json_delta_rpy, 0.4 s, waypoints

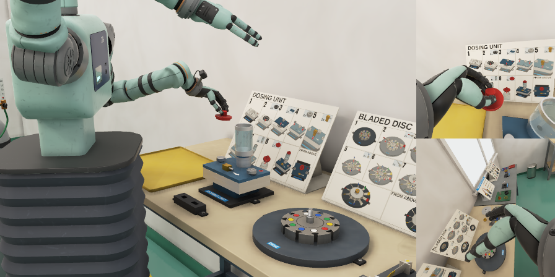R 404 -145 546, 61 66 -43, 57 -75 -33, 81, tips 13 -10 103, 18 89 104, 3 90 105. L 383 404 247, 55 -27 -79, -44 -90 0, 16, tips 13 -24 104, 19 -52 105, 5 -52 105. Base. Camera 324 -1212 610, 0 96 -27, 100 -1 -2

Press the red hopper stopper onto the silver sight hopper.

{"right": {"position": {"x": 0.3, "y": -0.1, "z": 0.2}, "rotation": {"roll": 0.0, "pitch": 0.0, "yaw": 0.1}}, "left": {"position": {"x": 43.4, "y": -84.6, "z": 20.3}, "rotation": {"roll": -0.3, "pitch": 0.1, "yaw": -8.8}, "grip": 0.01, "thumb": {"thumb_x": 0.4, "thumb_y": -12.2, "thumb_z": -3.2}, "index": {"index_x": -0.8, "index_y": 5.3, "index_z": -1.7}, "middle": {"middle_x": -0.2, "middle_y": 6.9, "middle_z": -2.9}}, "base": {"forward": 0.1, "left": 0.1, "turn_left": 0.0}}
